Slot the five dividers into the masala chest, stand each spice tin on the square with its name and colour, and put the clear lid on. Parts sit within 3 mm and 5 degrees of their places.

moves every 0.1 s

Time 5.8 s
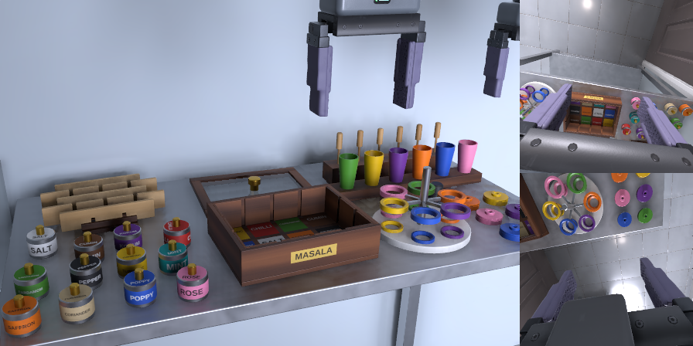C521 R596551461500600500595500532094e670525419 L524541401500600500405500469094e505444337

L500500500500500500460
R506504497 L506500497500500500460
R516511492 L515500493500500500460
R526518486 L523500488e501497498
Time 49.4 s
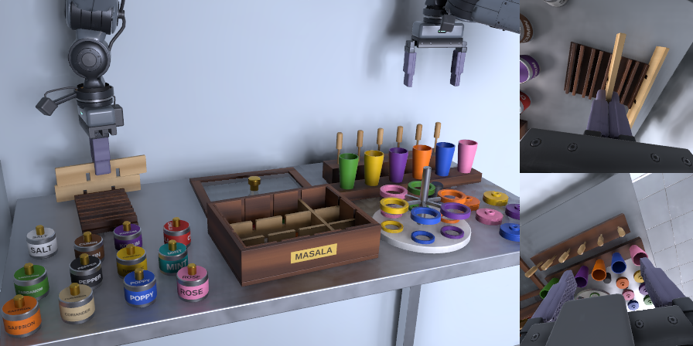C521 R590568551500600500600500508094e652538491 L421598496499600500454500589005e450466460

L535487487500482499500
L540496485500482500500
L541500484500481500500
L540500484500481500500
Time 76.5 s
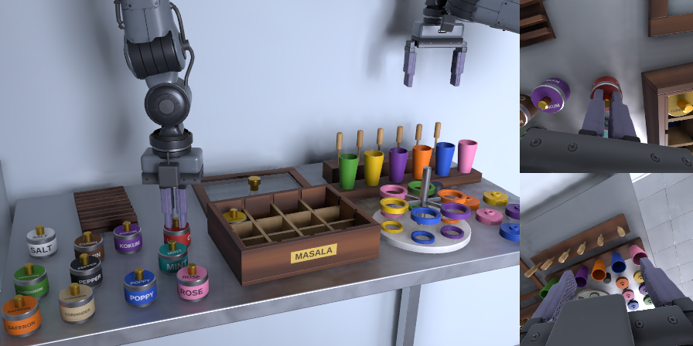C521 R590568551500600500600500508094e652538491 L460610465500600500600500497012e450466455

hold
hold
L500493500500494500500
L500487500500489500500
L499483500500486500500
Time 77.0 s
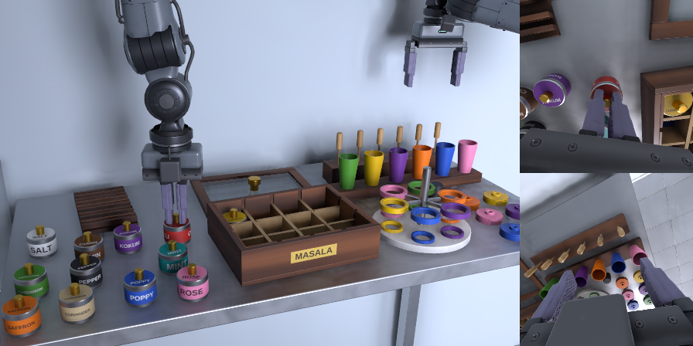C521 R590568551500600500600500508094e652538491 L460607465500600500600500505012e450463455

L500482500500483500500
L501480500500482500500
L501479500500482500500
L503479500500482500500
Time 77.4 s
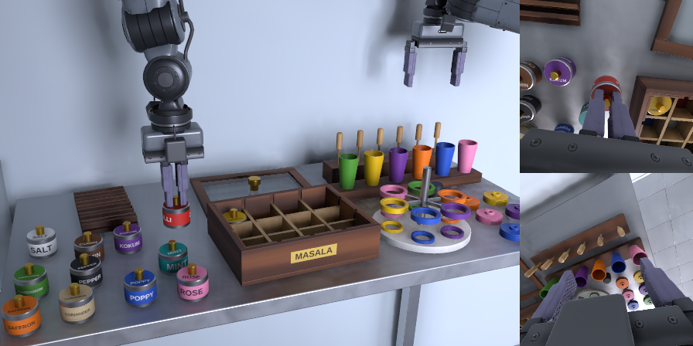C521 R590568551500600500600500508094e652538491 L460599465500600500595500532012e449454456

L507480501500482500500
L511482503500482500500
L515484504500482500500
L519489505500483500500
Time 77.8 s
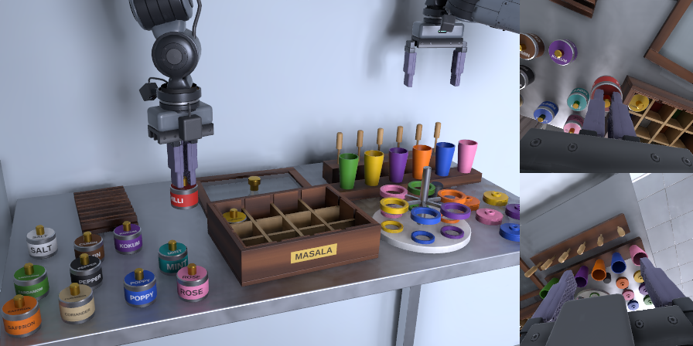C521 R590568551500600500600500508094e652538491 L465590466500600500582500557012e450447456

L521493505500483499500
L522497505500482499500
L521499504500482500500
L522500505500482500500
